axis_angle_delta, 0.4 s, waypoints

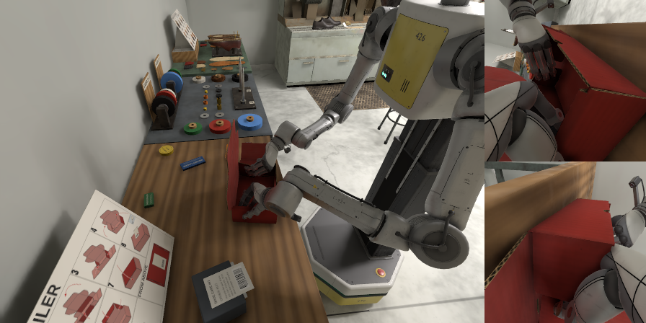R 588 -9 38, 85 -3 -52, 4 100 0, 0, tips 17 43 133, 25 57 136, 6 55 134, -12 53 131. L 611 189 48, 57 -6 -82, 10 100 0, 17, tips 13 -16 134, 25 -50 134, 6 -48 134, -11 -52 131. Base. Camera 636 709 715, -2 -76 -65, -100 5 -2

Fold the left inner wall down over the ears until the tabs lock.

right position: 0.1 -0.1 -0.7; rotation: -0.05 -0.93 0.36 1.7; thumb: 0.3 3.3 -1.7; index: -0.5 -2.3 -1.1; middle: 0.0 -0.8 -0.5; ring: 0.1 -0.6 -0.3
left position: 0.3 0.6 -0.1; rotation: -0.06 -1.00 -0.03 3.0; gripper: 0.1; thumb: 0.0 -1.6 -0.2; index: -0.4 1.2 -0.6; middle: 0.0 0.4 -0.2
base: 0.0 0.0 0.0
